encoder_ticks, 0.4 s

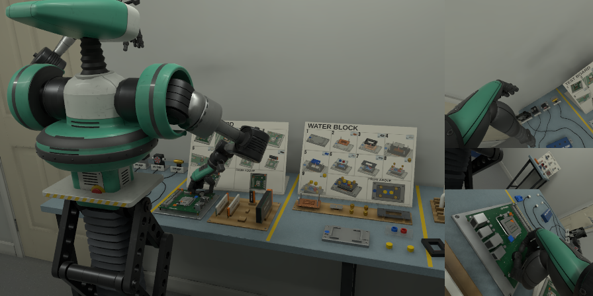R joints 46 36 -72 75 97 -57 -89, 436 -93 27, 13 4 -99, -31 95 0, 6, tips 18 31 106, 18 62 108, 6 44 68, -10 41 60, -21 41 55. L joints 101 37 -54 83 66 -105 36, 532 199 600, 0 0 -100, -100 0 0, 96, tips 15 12 123, 21 -106 124, 4 -106 125, -13 -107 122, -28 -104 102. Torso joints 404. Base. Camera -898 -684 735, 88 33 -33, 33 -94 -5
2576,2452,1227,2898,3148,1399,1030,6,18,31,106,18,62,108,6,44,68,-10,41,60,-21,41,55,3194,2474,1437,2998,2799,852,2458,96,15,12,123,21,-106,124,4,-106,125,-13,-107,122,-28,-104,102,404,0,0,2048

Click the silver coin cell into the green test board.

2573,2448,1227,2891,3148,1401,1024,3,18,34,105,19,58,106,6,44,68,-10,41,59,-21,41,54,3195,2474,1437,2998,2799,851,2458,96,15,12,123,21,-106,124,4,-106,125,-13,-107,122,-28,-104,102,404,0,0,2048
